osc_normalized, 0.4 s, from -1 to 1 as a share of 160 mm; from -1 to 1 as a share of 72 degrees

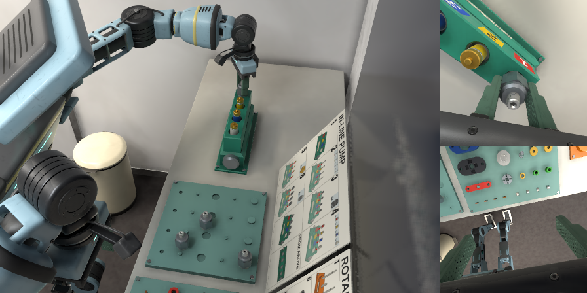R 423 -280 378, 0 0 -100, 0 -100 0, 110. L 545 570 133, 0 0 -100, -44 90 0, 33. Base. Camera 675 -589 982, -13 71 -69, 99 17 -1

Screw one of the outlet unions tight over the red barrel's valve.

[0.000, 0.000, 0.000, 0.000, 0.000, 0.000, -1.00, 0.000, -0.005, 0.000, 0.000, -0.006, -0.027, 1.00, 0.000, 0.000, 0.000]
